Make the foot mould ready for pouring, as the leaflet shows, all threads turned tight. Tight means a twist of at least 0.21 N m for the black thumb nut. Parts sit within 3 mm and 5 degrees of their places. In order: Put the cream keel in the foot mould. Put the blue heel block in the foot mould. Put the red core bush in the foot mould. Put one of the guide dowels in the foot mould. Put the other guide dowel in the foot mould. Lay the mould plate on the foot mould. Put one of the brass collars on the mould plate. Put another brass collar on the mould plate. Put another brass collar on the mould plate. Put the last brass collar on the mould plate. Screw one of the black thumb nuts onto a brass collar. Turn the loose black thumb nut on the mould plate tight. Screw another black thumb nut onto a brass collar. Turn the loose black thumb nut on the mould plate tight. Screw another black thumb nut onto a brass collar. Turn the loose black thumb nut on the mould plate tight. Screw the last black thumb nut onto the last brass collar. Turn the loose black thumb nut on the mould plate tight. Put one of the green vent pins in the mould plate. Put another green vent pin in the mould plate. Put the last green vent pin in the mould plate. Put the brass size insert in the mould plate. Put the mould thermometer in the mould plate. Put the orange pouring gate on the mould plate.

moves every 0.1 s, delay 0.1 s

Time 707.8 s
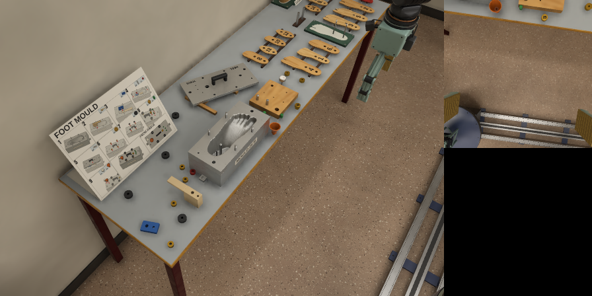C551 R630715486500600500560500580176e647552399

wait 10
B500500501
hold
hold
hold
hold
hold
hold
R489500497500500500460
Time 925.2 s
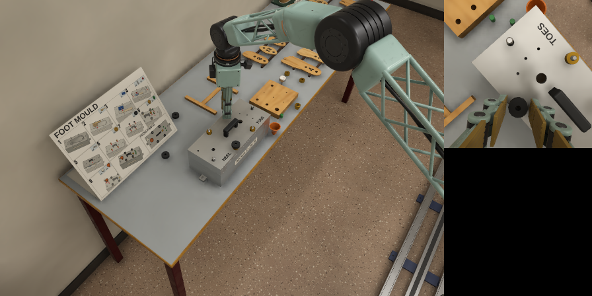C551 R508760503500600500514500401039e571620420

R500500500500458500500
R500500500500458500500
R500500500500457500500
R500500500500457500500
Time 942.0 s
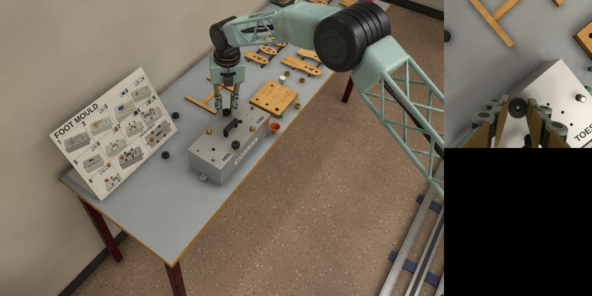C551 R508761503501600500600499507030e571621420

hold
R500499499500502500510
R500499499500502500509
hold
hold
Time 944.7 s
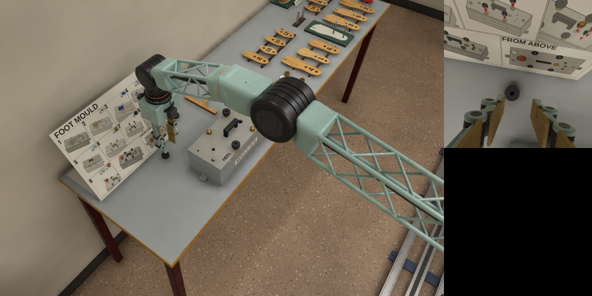C551 R451778476501600499556500583045e538659404

R495511498501497501500
R498504500
R500499501
R499499501500500501500
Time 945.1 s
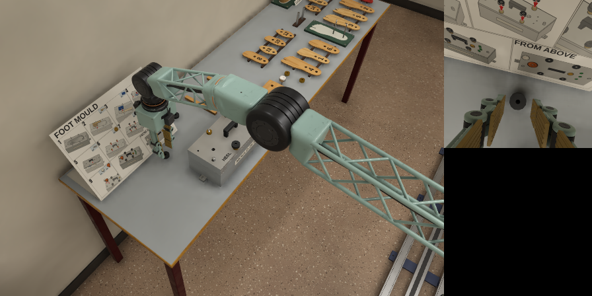C551 R449783475501600500552499585045e536666403

hold
R500501500
R500508500500501500500
R500516500500502500500
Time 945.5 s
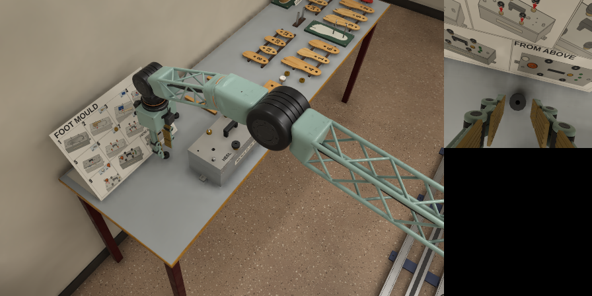C551 R448783475500600500552500585045e536666403

R500518500
R500513500
R500508500
R500505500
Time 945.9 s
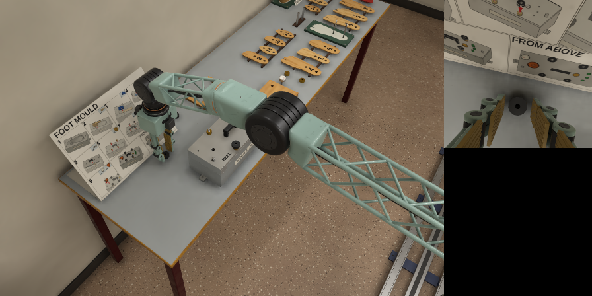C551 R448789475501600500553500584045e535670403

R500503500
R500502500
hold
hold
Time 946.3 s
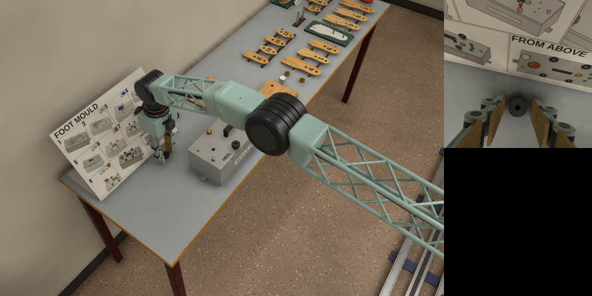C551 R448790475501600500553500585045e535671403

hold
R500500500500500500475
hold
hold
hold
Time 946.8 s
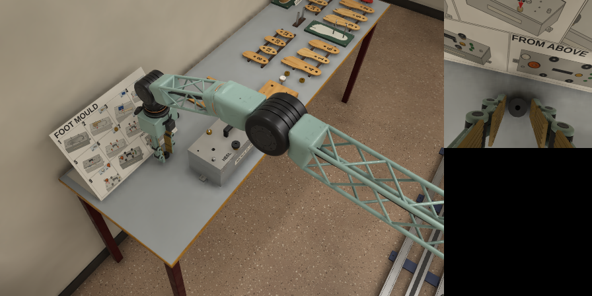C551 R448791475501600500553500585036e535671403

hold
hold
R500498500
R502488500500496500500
R504477501500491500500
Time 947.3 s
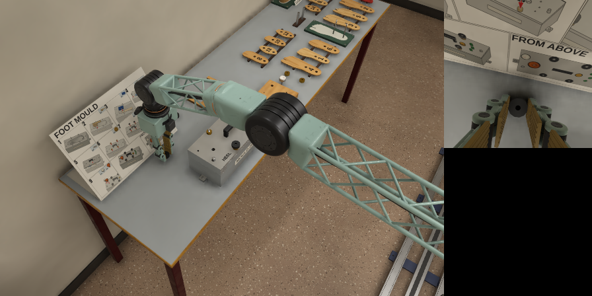C551 R448790475501600500553500585030e535671403

R510468502500486500500
R516468502499482500500
R522469502499480500500
R524470503499480500500
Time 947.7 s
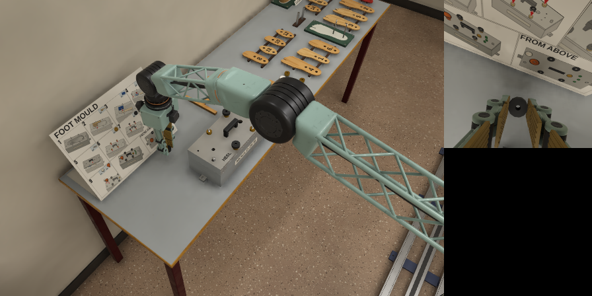C551 R452780475500600501537500593030e538657403

R526472504499481499500
R527473504499481498500
R528474504500480498500
R529476504500480499500
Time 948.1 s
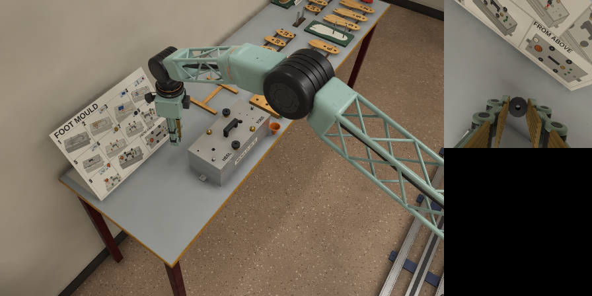C551 R462768477499600500509500600030e545638404

R530477504499480499500
R530478504499480499500
R531480504499481499500
R532481505499481499500
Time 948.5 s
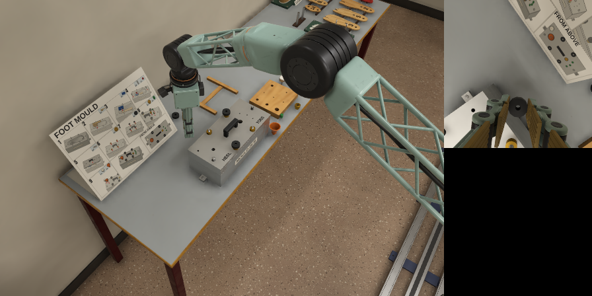C551 R474759479499600500480499598030e552623405

R534486505499480499500
R533494505500481498500
R525505504500485498500
R514513502500490499500
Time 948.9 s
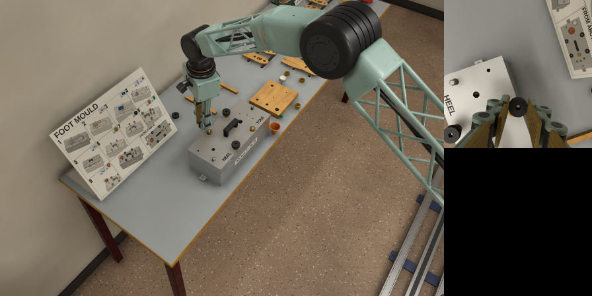C551 R488753481499600500454499589030e560612406

R505512501500495499500
R501505500
hold
hold
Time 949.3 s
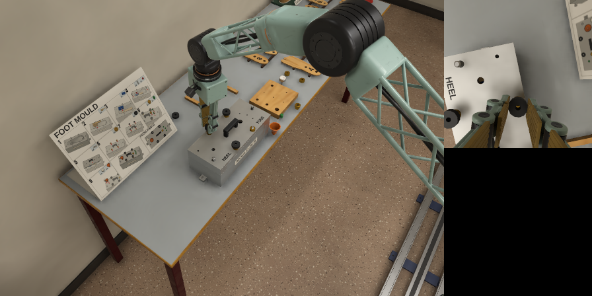C551 R492757481500600500446500584030e561612407

R500502500
R500503500
R500504500
R500504500
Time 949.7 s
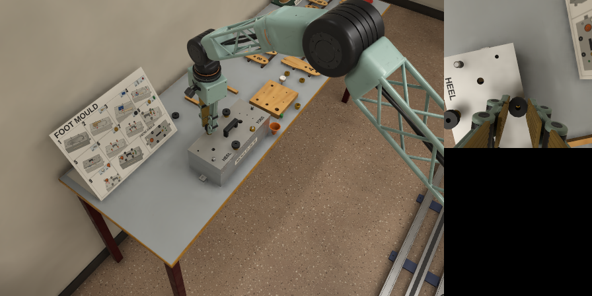C551 R491758481500600500446500584030e561613407

R500504500
R500504500
hold
R500502500
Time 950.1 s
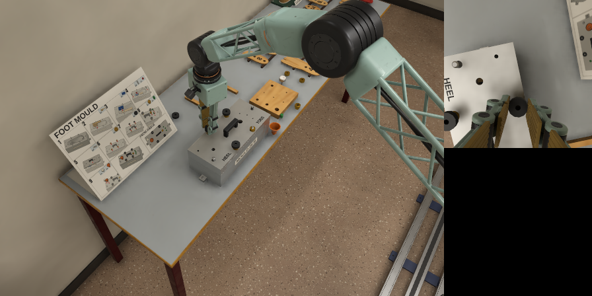C551 R491759481500600500446500584030e561613407

hold
hold
R500502500500516500500
R500502500500533500500
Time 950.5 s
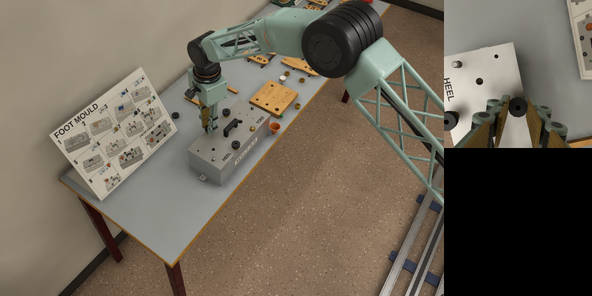C551 R491759481500600500447500585030e561613407

R500502500500542500500
R500502500500542500500
R500502500500543500500
R500502500500543500500
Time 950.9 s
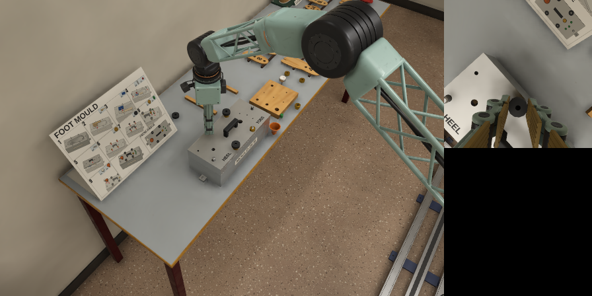C551 R491759481500600500502500600030e561613407

R500502500500543500500
R500502500500543500500
R500502500500543500500
R500502500500543500500
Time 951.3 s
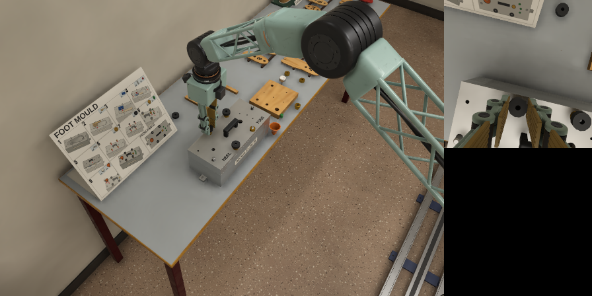C551 R491759481500600500559500581030e561614407

R500502500500543500500
R500502500500543500500
R500502500500543500500
R500502500500542500500
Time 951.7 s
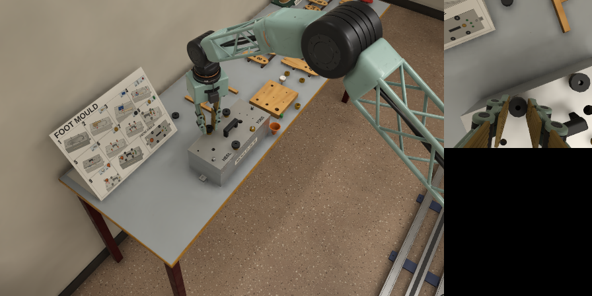C551 R491759481500600500594500533030e561614407

R500502500500543500500
R500502500500543500500
R500502500500543500500
R500502500500543500500
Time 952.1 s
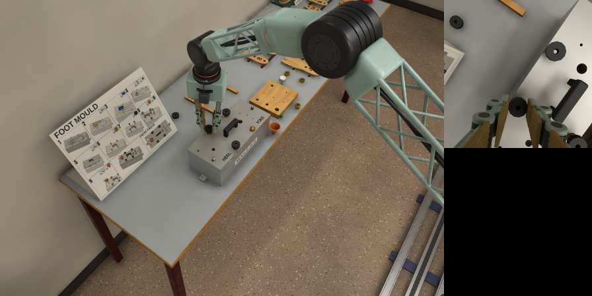C551 R491759481500600500596500474030e561614407

R500502500500543500500
R500502500500543500500
R500502500500543500500
R500502500500543500500
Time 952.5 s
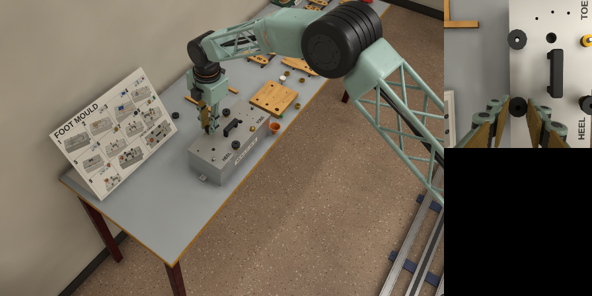C551 R491759481500600500564500423030e561614408

R500502500500543500500
R500502500500543500500
R500502500500543500500
R500502500500542500500
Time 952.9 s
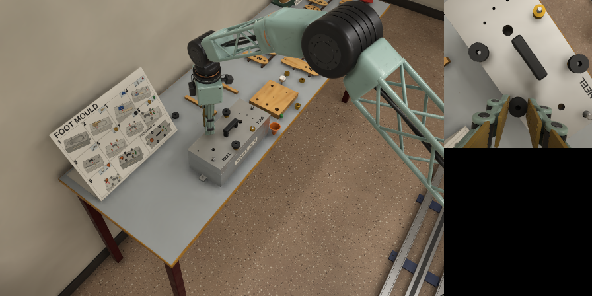C551 R491759481500600500509500400030e561614408

R500502500500540500500
R500502500500537500500
R500502500500529500500
R500502500500520500510
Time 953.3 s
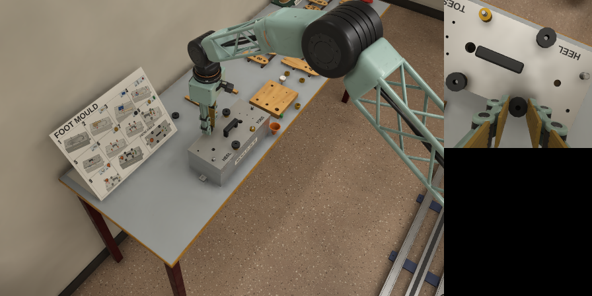C551 R491759481500600500456500410030e561614408

R500502500500511499509
hold
hold
hold
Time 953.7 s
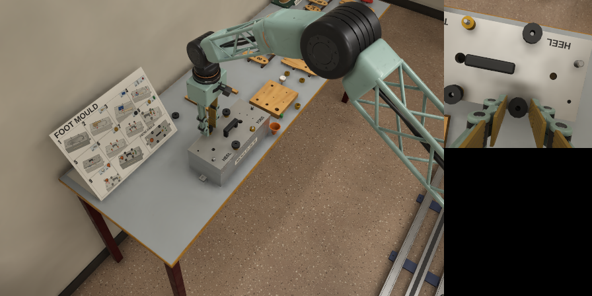C551 R491760481501600500444500417039e561614408

hold
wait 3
R500500500500492500500
R500500500500483501500
R500500500500472501500
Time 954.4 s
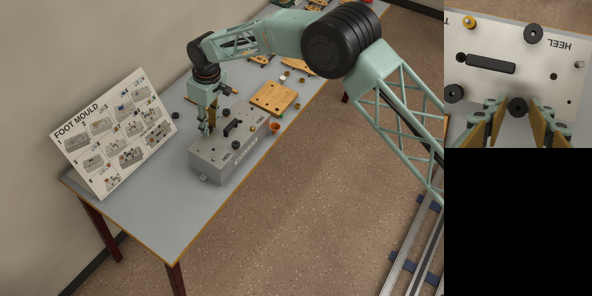C551 R491759481501600500447500415039e561614408

R500500500500463500500
R500500500500459500500
R500500500500458500500
R501500500500458500500
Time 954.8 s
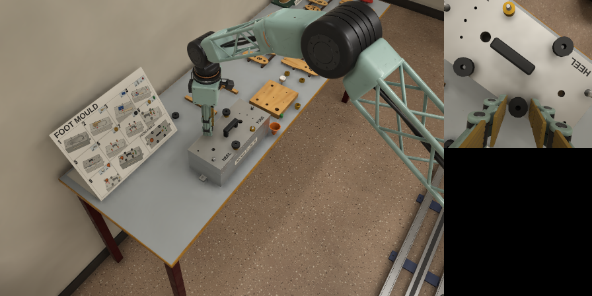C551 R491760481500600500492500400039e561614408

R500500500500458500500
R500501500500458500500
R500500500500458500500
R500500500500458500500
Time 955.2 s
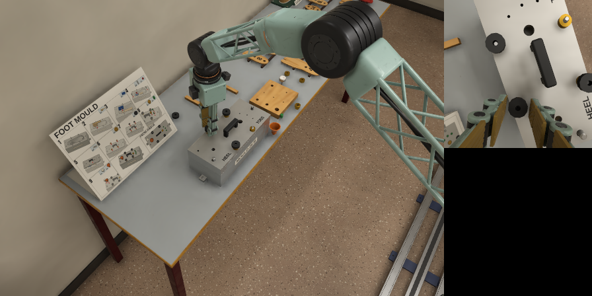C551 R492759481500600500550500414039e561614408

R500500500500458500500
R500500500500458500500
R500500500500458500500
R500500500500458500500
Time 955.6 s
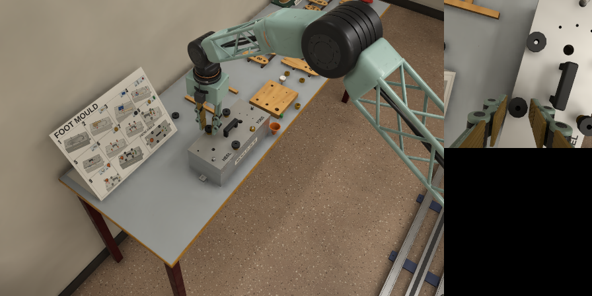C551 R492760481500600500591500458039e561614408

R500500500500458500500
R500500500500458500500
R500500500500458500500
R500500500500458500500
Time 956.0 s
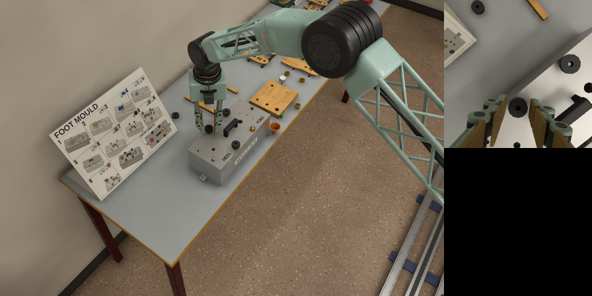C551 R491760481500600500599500516039e561614408

R500500500500458500500
R500500500500458500500
R500500500500458500500
R500500500500458500500
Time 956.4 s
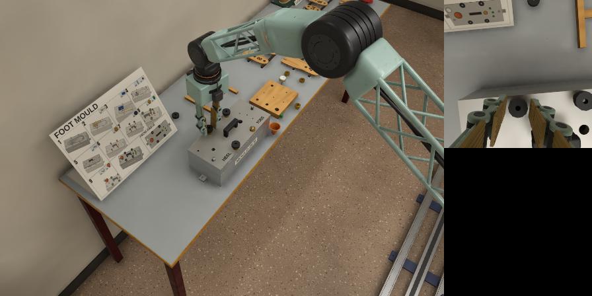C551 R491759481500600500572500569039e561614408

R500500500500458500500
R500500500500459500500
R500500500500458500500
R500500500500458500500
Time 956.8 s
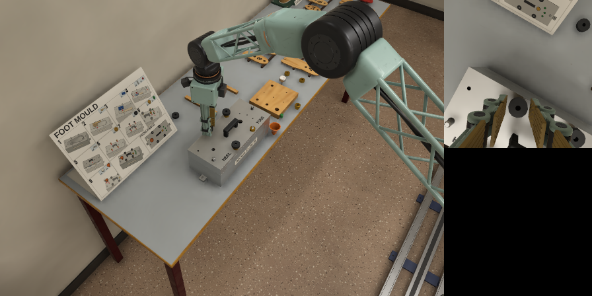C551 R491759481500600500520500598039e561614408

R500500500500458500500
R500500500500458500500
R500500500500458500500
R500500500500458500500
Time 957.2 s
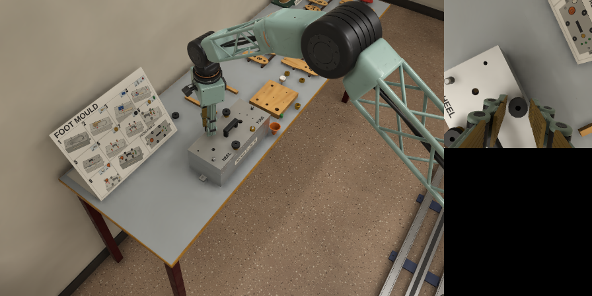C551 R491760481500600500461500592039e561614408

R500500500500458500500
R500500500500458500500
R500500500500458500500
R500500500500458500500
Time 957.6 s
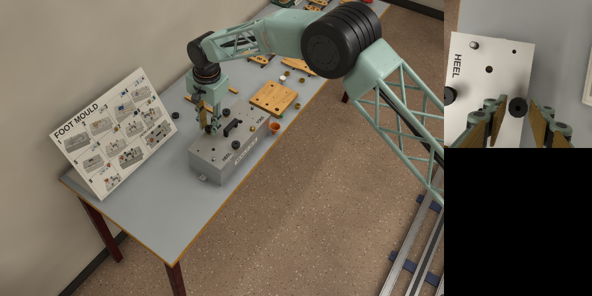C551 R492760481500600500416501554039e561614408

R500500500500458500500
R500500500500458500500
R500500500500459501500
R500500500500462500500
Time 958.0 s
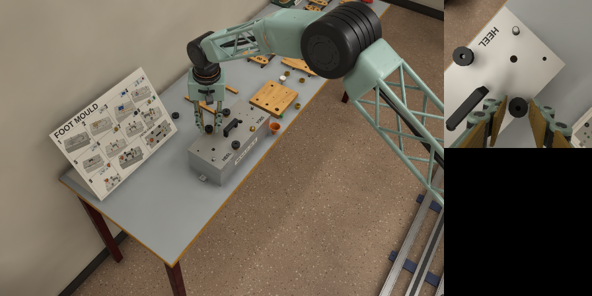C551 R492759481501600500400501496039e561614408

R500500500500467500500
R500500500500479500500
hold
hold
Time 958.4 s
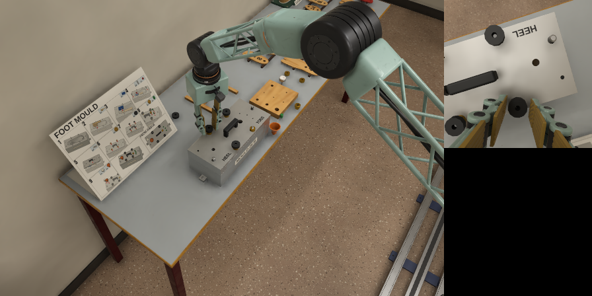C551 R491760481500600500412500452039e561614407

hold
R500500500500500500481
hold
hold
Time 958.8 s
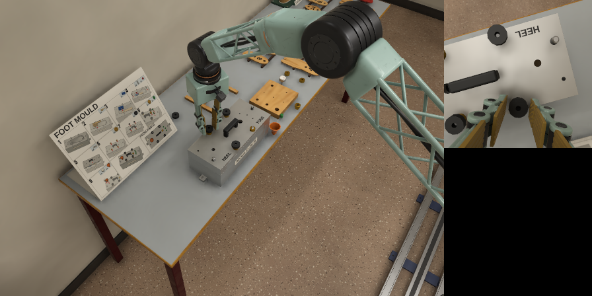C551 R492759481500600500413500451038e561614408

hold
hold
hold
R500500500500503500500
R500500500500517500500
